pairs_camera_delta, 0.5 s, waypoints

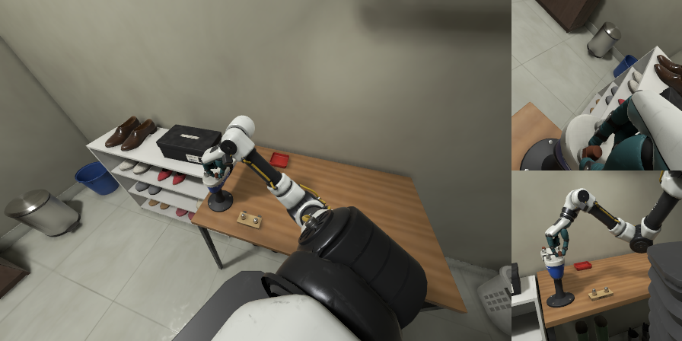R -149 16 647, 0 69 72, -99 -10 9, 4, tips 16 33 124, 16 59 125, 7 44 64, -10 41 57, -22 40 52. Base. Head -47 45. Camera 687, 1 -70 -72

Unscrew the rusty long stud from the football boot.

position x=-1 y=+0 z=+1 rotation rx=-0.5 ry=-10.9 rz=-10.6 grip=+6 thumb thumb_x=+0 thumb_y=-5 thumb_z=+0 index index_x=-1 index_y=+5 index_z=+0 middle middle_x=+0 middle_y=+0 middle_z=+0 ring ring_x=+0 ring_y=+0 ring_z=+0 little little_x=+0 little_y=+0 little_z=+0 | base forward=+0 left=+0 turn_left=+0.0 | head pan=+0.1 tilt=+0.0
